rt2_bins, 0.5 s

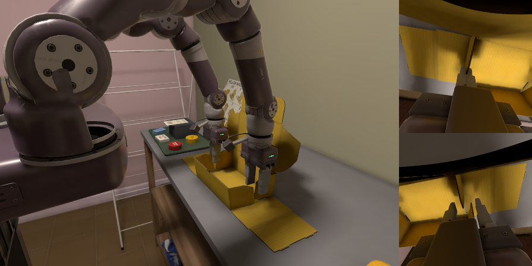R 484 -121 914, 0 0 -100, -8 -100 0, 46. L 494 102 905, 0 0 -100, -8 -100 0, 3. Base. Camera 59 -542 1272, 47 82 -33, 86 -51 -3

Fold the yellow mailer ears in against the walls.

0 117 132 128 128 128 128 132 128 128 128 128 128 128 239 128 128 128
